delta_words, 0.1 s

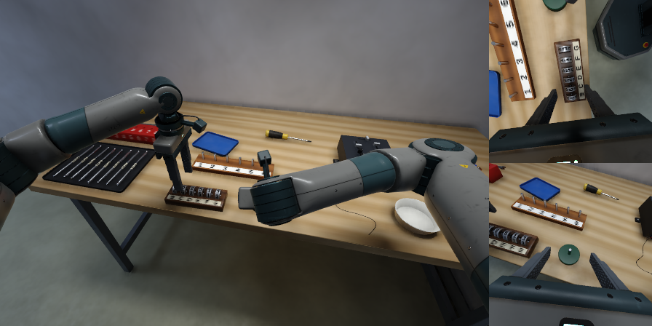R 54 477 426, 1 73 68, 100 0 -2, 99. L -186 464 492, 0 100 0, -17 0 -99, 68. Camera 549, 0 64 77, 100 0 0

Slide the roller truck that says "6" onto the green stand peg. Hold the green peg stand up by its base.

R down 4 away 5 close 3 L right 1 down 3 close 8
